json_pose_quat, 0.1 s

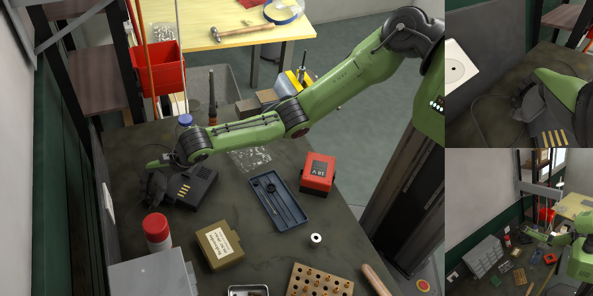R 670 -382 804, 51 28 -81, 11 -96 -26, 28, tips 16 24 124, 23 67 125, 7 67 125, -10 40 61. Camera 852 206 1678, -38 -54 -75, -81 58 0
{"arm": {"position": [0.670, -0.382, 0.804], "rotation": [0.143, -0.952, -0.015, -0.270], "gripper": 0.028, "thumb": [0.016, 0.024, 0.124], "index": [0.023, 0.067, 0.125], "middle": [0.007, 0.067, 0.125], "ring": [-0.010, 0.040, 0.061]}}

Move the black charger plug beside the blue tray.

{"arm": {"gripper": 0.013, "thumb": [0.017, 0.036, 0.121], "index": [0.022, 0.061, 0.123], "middle": [0.006, 0.058, 0.123], "ring": [-0.010, 0.040, 0.058]}}
